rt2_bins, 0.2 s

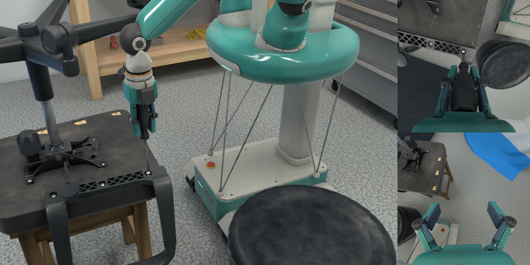R 458 -298 907, 65 12 -75, 19 -98 1, 96. L 584 340 743, 0 0 -100, -99 -14 0, 29. Camera 794 1208 1284, -32 -78 -53, -92 39 -1

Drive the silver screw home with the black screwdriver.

0 128 128 128 128 128 128 0 128 127 128 128 128 213 255
